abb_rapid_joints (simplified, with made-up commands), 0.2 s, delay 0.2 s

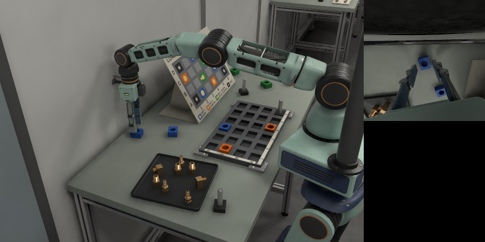R joints -21 73 -14 36 14 72 -17, 693 200 59, -1 0 -100, 49 -87 0, 49. Torso joints 433. Base. Camera -341 1027 871, 59 -62 -53, -74 -67 -4
MoveAbsJ [-21.0,73.4,-13.8,36.1,13.9,72.2,-17.0], v10, fine, tool0;
g_MoveTo 48.5;
Set_torso [433.2];
Set_base [0.0,0.0,0.0];

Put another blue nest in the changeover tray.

MoveAbsJ [-20.9,74.8,-13.7,36.0,14.0,70.9,-16.5], v80, fine, tool0;
Set_base [-0.1,0.1,0.0];
